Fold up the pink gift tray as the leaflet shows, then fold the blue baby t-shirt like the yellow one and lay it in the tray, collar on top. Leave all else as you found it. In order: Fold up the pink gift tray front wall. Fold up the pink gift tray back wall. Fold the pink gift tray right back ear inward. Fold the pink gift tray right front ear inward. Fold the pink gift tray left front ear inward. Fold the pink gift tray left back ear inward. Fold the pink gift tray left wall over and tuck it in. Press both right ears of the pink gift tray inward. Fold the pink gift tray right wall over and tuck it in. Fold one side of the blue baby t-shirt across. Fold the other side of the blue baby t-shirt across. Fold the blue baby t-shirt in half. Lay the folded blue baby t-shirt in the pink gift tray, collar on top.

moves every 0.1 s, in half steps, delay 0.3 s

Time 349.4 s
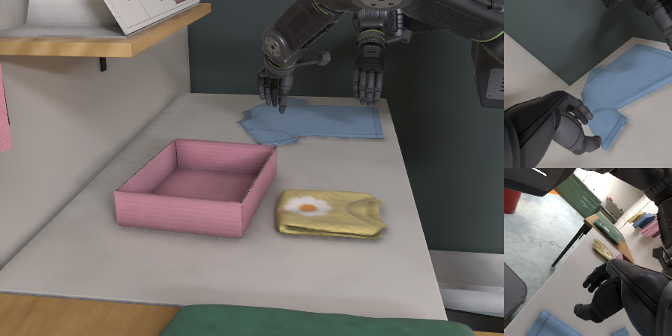C522 R565586562498600493479493403028t513519605i518559605m503560605r489560602l477561591e597557654 L513586554498599513512513402028t512481604i517440605m504440605r490440603l477438591e543514465

hold
hold
hold
hold
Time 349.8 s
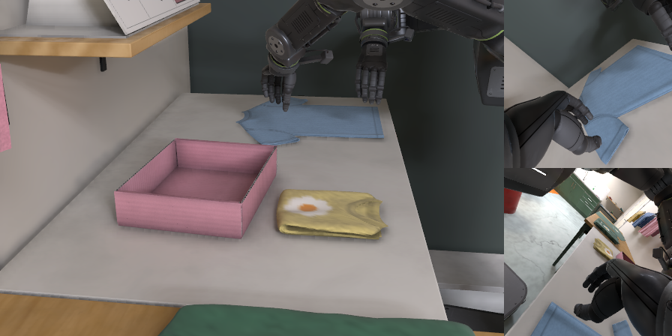C522 R565586563499600494478493403028t513519605i518559605m503560605r489560602l477561591e598557656 L513586555499599514511514402028t512481604i517440605m504440605r490440603l477438591e544514467

hold
hold
R503510500503500500500 L502510501
R503522502506498499500 L500522503497498500500
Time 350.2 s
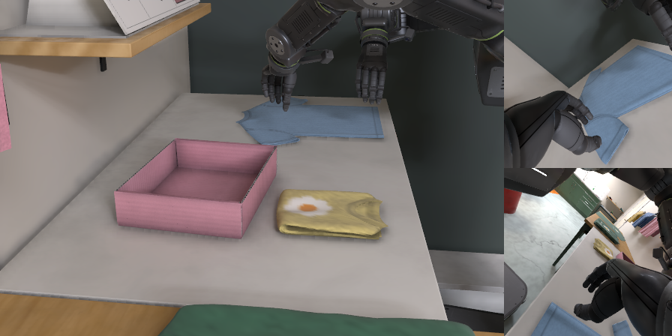C522 R565586564499600493478493403028t513519605i518559605m503560605r489560602l477561591e598557656 L514586556499599514511514402028t512481604i517440605m504440605r490440603l477438591e544514467

R504534505506496499500 L498534506496496499500
R504542505508496499500 L495540506493496500500
R505546506508496499500 L497544508493496500500
R505548506508496499500 L497546508493496500500
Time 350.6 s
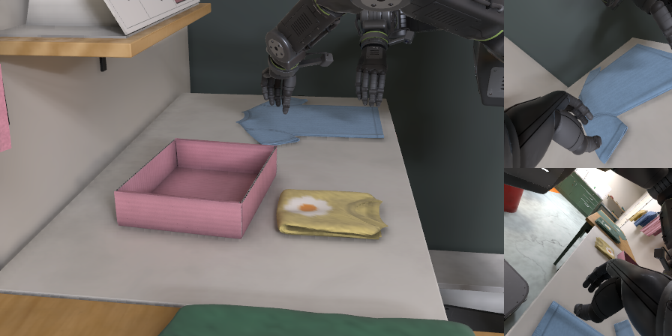C522 R565589564499600496479495402028t513519605i518559605m503560605r489560602l477561591e598558656 L513589556499599513512513402028t512481604i517440605m504440605r490440603l477438591e543514468

R505548506508496499500 L497546508493496500500
R505546506508496499500 L495546506494496501500
R505542506508496499500 L496542505494496501500
R504536505508498499500 L498536506494496501500
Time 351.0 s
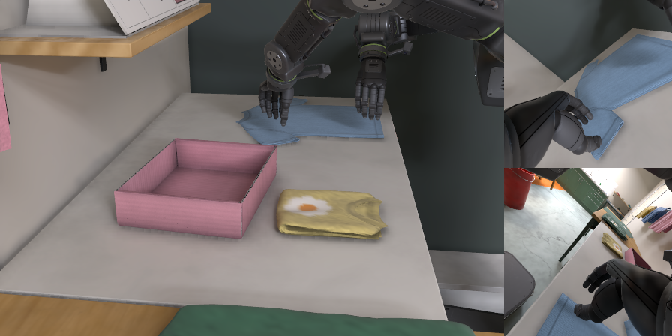C522 R566598565500600501482501402028t513519605i518559605m503560605r489560602l477561591e598561655 L512598558499600508515508401028t512481604i517440605m504440605r490440603l477438591e541515474

R503524502506498499500 L499522504
hold
hold
hold
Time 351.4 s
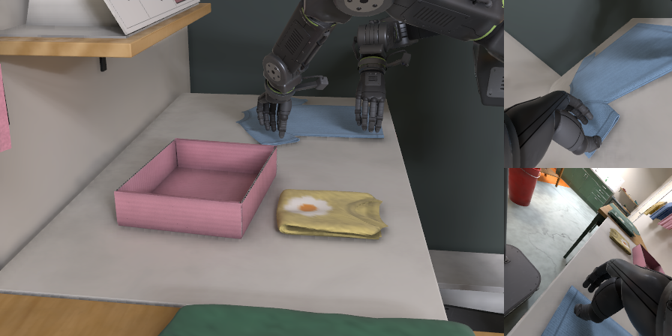C522 R566604566501600505483505402028t513519605i518559605m503560605r489560602l477561591e598563655 L511604558499600505517505402028t512481604i517440605m504440605r490440603l477438591e539516479

hold
R502506501 L503506500
R502512501 L503512500
R502516501 L503516500
R502514501 L501514498
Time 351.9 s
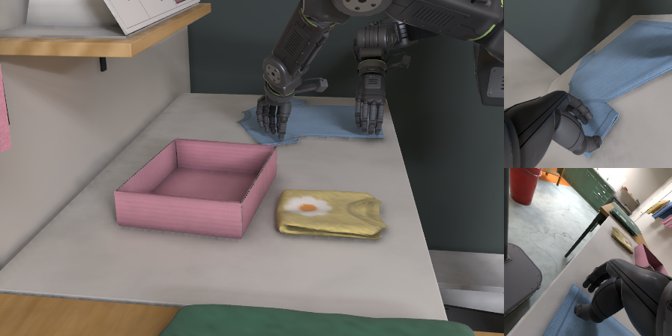C522 R566604566501600505484505401028t513519605i518559605m503560605r489560602l477561591e598564654 L511604558499600505517505402028t512481604i517440605m504440605r490440603l477438591e539517479

R502510501 L501510498
R503506500 L503506500
hold
L502502501
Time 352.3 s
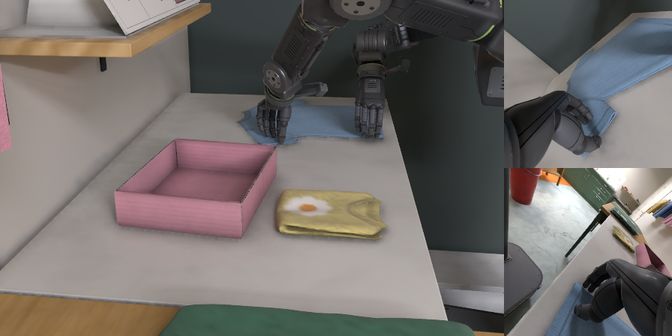C522 R566607567501600505483505402028t513519605i518559605m503560605r489560602l477561591e599565654 L511607558499600505517505402028t512481604i517440605m504440605r490440603l477438591e538518480

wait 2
R500500500
hold
R502502501t500505500i500496500m500495500r500494500l500495500 Lt500495500i500505500m500505500r500506500l500506500
L502502501
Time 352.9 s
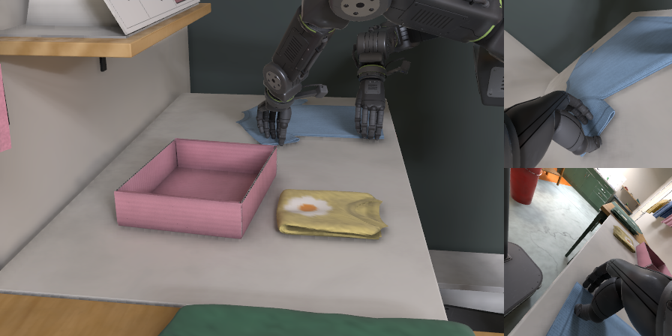C522 R566607566501600505484505401028t513519605i518559605m503560605r489560602l477561591e599565654 L511607558499600505517505402028t512481604i517440605m504440605r490440603l477438591e538518480

R502504504t500505500i500496500m500495500r500494500l500495500 L500504503i500505500m500505500r500506500
R502504507t500505500i500495500m500495500r500494500l500495500 L501504506t500495500i500506500m500506500r500506500l500505500
R503504510t500505500m500495500r500494500l500495500 L500504507t500495500i500505500m500505500r500506500l500505500
R503504510t500505500i500495500m500495500r500494500l500495500 L501504508t500494500i500506500m500506500r500506499l500505500
R503504510t500505500i500495500m500495500r500494499l500495500 L500504510t500494500i500506500m500506500r500506499l500505500
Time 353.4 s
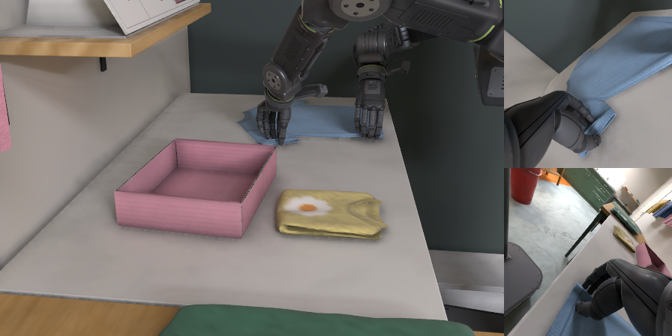C522 R566607567501600505484505401019t513523605i517556605m503554605r489553603l477556592e600565655 L511607559499600505517505402020t512479605i517446606m504446606r490447603l477445591e538518480

R503504510t500505500i500495500m500495500r500494499l500495500 L501504508t500493500i500506500m500506500r500506500l500505500
Rt500505500i500494500m500495500r500494500l500495500 L501504508t500492499i500506499m500506499l500505500
R502504507t500506500i500494500m500494500r500495500l501495500 L501506506t500491499i500506499m500506499r500505500l500505500
R502504507t500506500i500494500m500494500r500495500l501495500 L501504506t500491499i500506499m500506500r500506500l500505500
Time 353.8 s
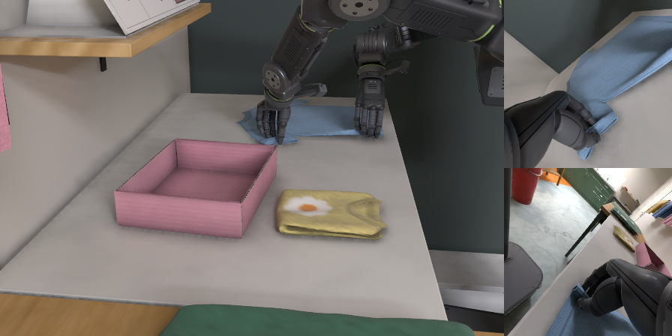C522 R567607568501600505483505401008t513529605i518551606m503548606r489546602l476549592e601565656 L511607560499600505517505402009t512475605i517453606m504453606r490455602l477451592e537519482

Rt500506500i500493499m500493499r501496500l500495500 L500504503l500505500
Rt500507499i500492498m500493499l500495500 Lt500491499i500505499m500505500l500505500
Rt500506499i500492498 Lt501487496i500505498m500503498
Rt500512496m501495497 Lt503471488i499513494m501507496
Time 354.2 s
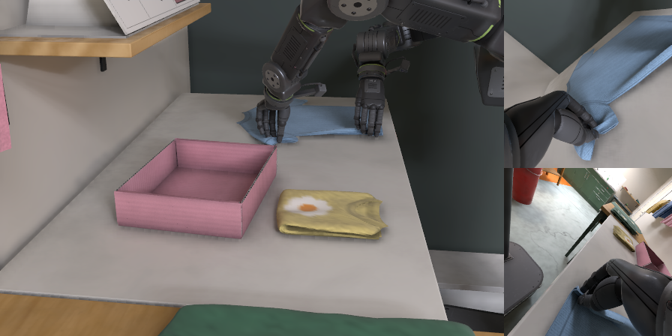C522 R567607569501600505484505401000t513533606i518546606m503544607r489540602l477543592e601565656 L511607561499600505517505402000t512471606i518458605m504459606r489461603l476457592e537519482

Rt502528488i498486494m501492495 Lt506459477i497520489m501511493
Rt505541477i497479489m502488492 Lt506457474i498523488m501513493
Rt506543474i497476488m501486492
hold
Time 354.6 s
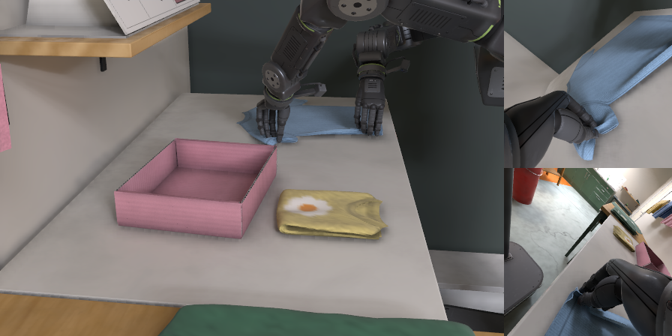C522 R567607569501600505484505401000t513533606i518544606m503542607r490539603l477540592e601565656 L511607561499600505517505402000t512469606i516458605m504459606r490462603l477460592e537519482

Li497523487
hold
Rm501486492
hold
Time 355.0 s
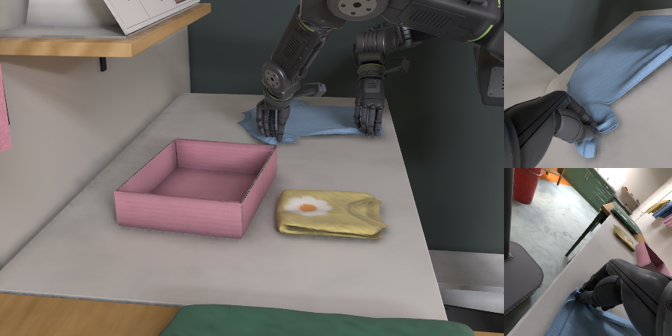C522 R567607569501600505484505401000t513535605i518544606m504542606r490539603l477540592e601565656 L511607561499600505517505402000t513467606i518457606m503460605r490462602l477460592e537519482

hold
Rt506542474
hold
hold
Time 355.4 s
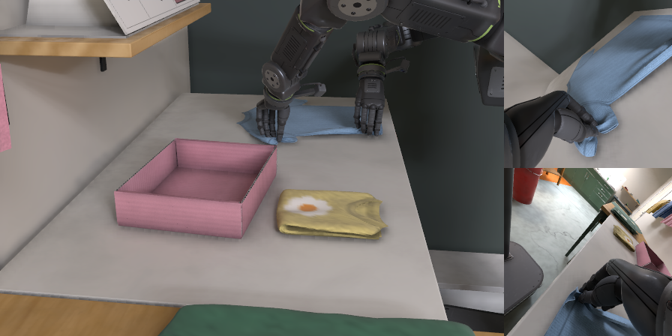C522 R567607569501600505484505401000t513536605i518545606m502542606r490539603l477540592e601565656 L511607561499600505517505402000t514467605i518457606m503460605r490462602l477460592e537519482

hold
Ri497476487
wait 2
R503502500 L503496500500502500500
R501498498 L502484501500504500500
R501494498 L502474504500506500500
R501490498 L502466507500506500500
R503486500 L504460511500508500500
R503484502 L505460516500510500500
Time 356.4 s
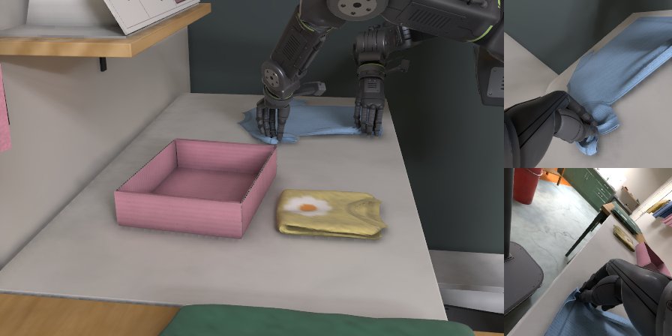C522 R567607569501600505484505401000t513536605i518545606m502542606r490539603l477540592e601565656 L511605561499600505515505401000t514466605i519456606m503461605r490462602l477460592e537518482

R502484504 L506460522500514500500
R502484504 L506462525500514500500
R502484507 L507464528500516500500
R504486508497500500500 L507468530500514500500
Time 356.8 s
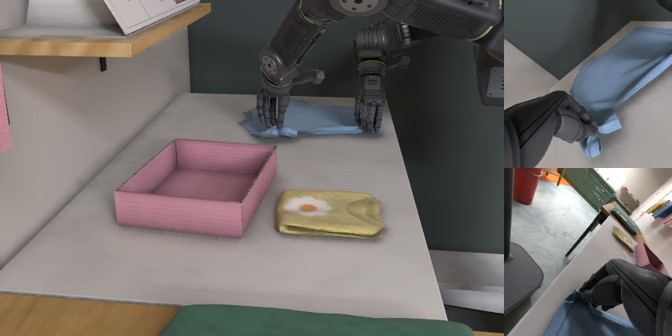C522 R567604570501600505484505402000t513536605i518545606m502542606r490539603l477540592e601563657 L511598564499600505508505400000t514466605i519456606m503461605r490462602l477460592e538517481

R503488510 L507472533501514498500
R504490511496500502500 L507476533501514498500
R504492511 L507480530502512501500
R504494508496500499500 L507484528502510501500
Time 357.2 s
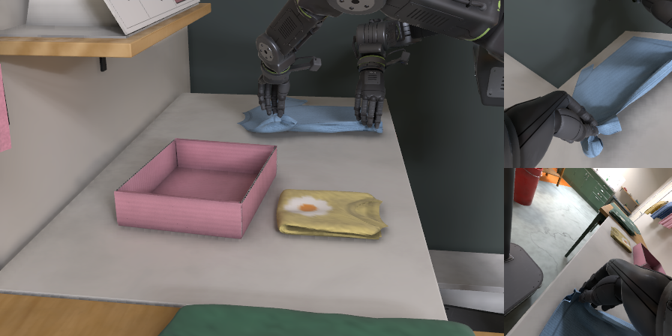C522 R567602571501600504483504401000t513536605i518545606m502542606r490539603l477540592e602562658 L512593569500600505501505400000t514466605i519456606m503461605r490462602l477460592e538517483

R504496505 L505488519
L504494508500504500500
R502498501 L503496502
hold
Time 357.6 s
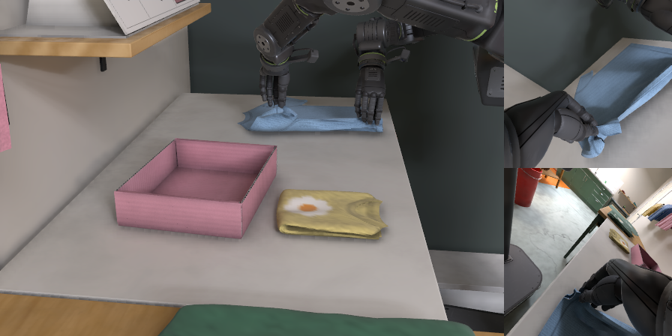C522 R567601572501600502484502401000t513536605i518545606m502542606r490539603l477540592e604562659 L513591574500600506495506400000t514466605i519456606m503461605r490462602l477460592e537518486

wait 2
R502496504499500502500 L503494512500504500500
R504492511496500502500 L505490524500508500500
R505490516 L507488538497514500500
R505492519493500502500 L509490544497516500500
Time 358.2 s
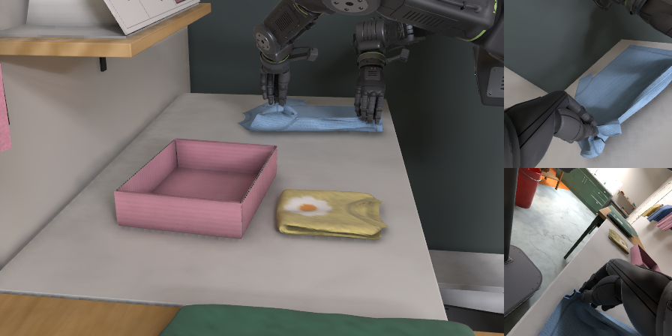C522 R567601573501600502484502401000t513536605i518545606m502542606r490539603l477540592e605562660 L513590575500600505494505400000t514466605i519456606m503462605r490462602l477460592e537518487

R504496521492500501500 L511494551497518500500
R504498521490500503500 L512498554497518500500
R505500524489500502500 L512504557496518502500
R506502522489500502500 L511512558496518502500
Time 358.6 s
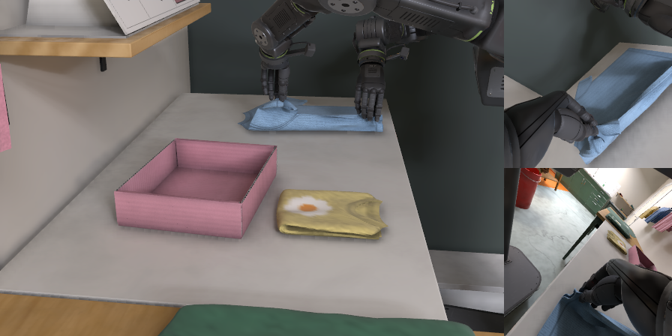C522 R568600575500600499484499401000t513536605i518545606m502542606r490539603l477540592e609561662 L514589580501600504486504401000t514466605i519456606m503462605r490462602l477460592e536519494

R504506521489500502500 L511520558495518504500
R504508518489500502500 L510526556495518504500
R503510515488500503500 L510532550495516504500
R503512515488500503500 L509536544496516502500
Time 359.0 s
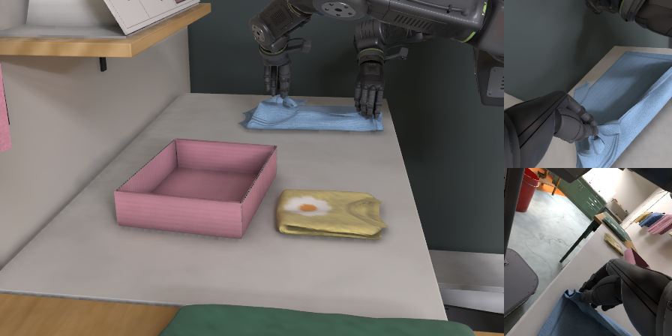C522 R568600579499600492484491402000t513536605i518545606m502542606r490539603l477540592e615562665 L515590591500600501475501403000t514466605i519456606m503462605r490462602l477460592e535523505

R503512512489502502500 L508540539496514502500
R503512510489500502500 L507540533496512502500
R504510505492500501500 L505538526496510502500
R503510502492500501500 L505534519498508503500
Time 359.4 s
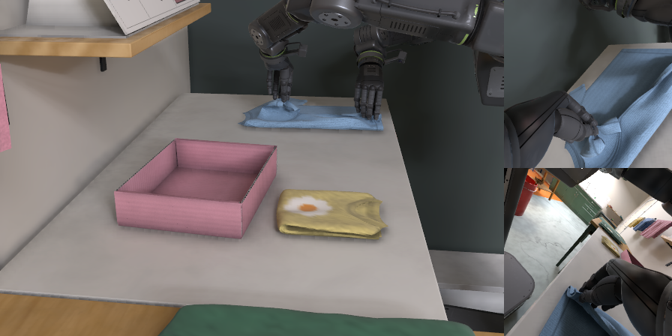C522 R569602582497599485484484403000t513536605i518545606m502542606r490539603l477540592e621563666 L517596599499600498466498406000t514466605i519456606m503462605r490462602l477460592e536529515

R502506501 L504524511498506503500
hold
hold
hold
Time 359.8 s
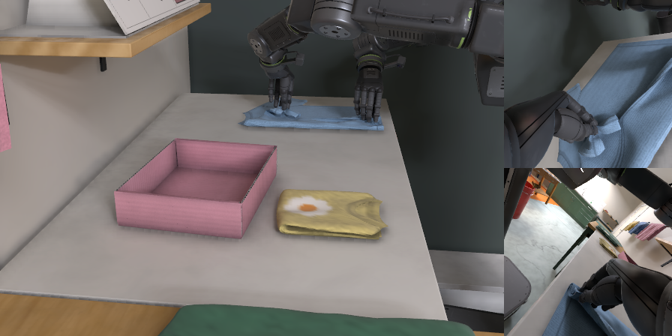C522 R569603583497598480484480403000t513536605i518545606m502542606r490539603l477540592e624564667 L517602603498600496461495408000t514465605i519456606m503462605r490462602l477460592e537534521

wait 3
R502498497 L501498496
hold
R501498496
L502500497
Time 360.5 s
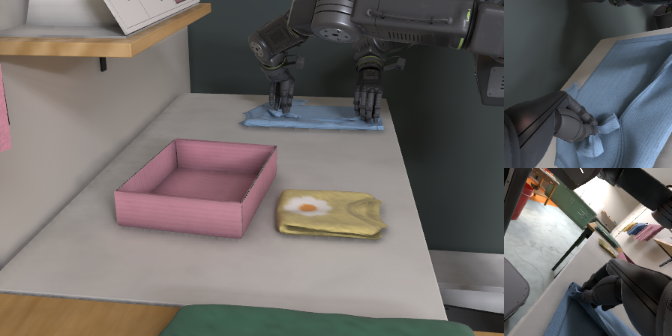C522 R569604583497598479484479404000t513536605i518545606m502542606r490539603l477540592e624564667 L517603603498600495460494408000t514465605i519456606m503462605r490462602l477460592e537535522

hold
hold
R502500501493500502500t505538478i497478489m502489493r499501500l500501500 L503502500497500500500t504464478i496523488m501508495r500498500l500498500
R504500505485500503500t503520490i499491495m501499496r499507500l497507501e521498506 L502504504493500502500t501481490i498508496m500497498r499490501l498492501
R504502508479500504500t500494499i499507499m501510499r499515500l499517501 L504504508491500506500t499505498i499492499m500485500r499484501l498483501
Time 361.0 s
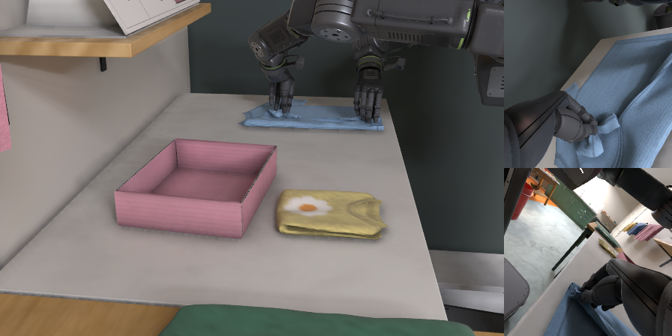C522 R569603583497598479484479404000t513536605i518545606m502542606r490539603l477540592e624564667 L517603603498600495460494408000t514465605i519456606m503462605r490462602l477460592e537535522

R504502511478500503500t499482499i499514499m501514499r500518501l500522500 L503504510491500506500t498517500i499486499m500481501r500482501l500480500
R503502512483500502500t500480499i499515499m501514499r500512500l502514499 L504502511492500504500t499520500i499485499m500483501r501489499l502486499e509512524
R503502515492500501500t500483500i500511500m500511500r501508499l501506499 L505502514493500502500t499515501i500489500m500489501r501493499e509518527
R503502515506500499500t500494500i500503500m500505500r500504499l501502499 L505502516t500505500i500496500m500496500r500496499l501497500e511518526
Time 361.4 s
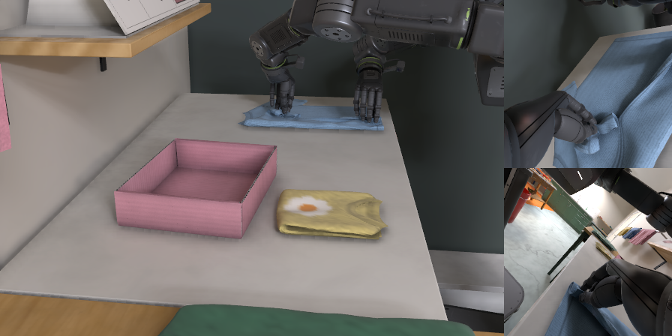C522 R569604584495595468484468407013t512528604i518554605m503553605r489554603l476558593e628564668 L517604605495599490461489409013t513472604i518447605m503446605r489445603l475443592e539534525

R504504518515500497500t500500501 L504502521l500499500e511522528
R504502521525500497500t500502500 L506502525t500499500i500501500e513524525
R505502524531500496500r500501500 L507500528503500500500e512530524
R505500526535500494500 L507498528507500498500
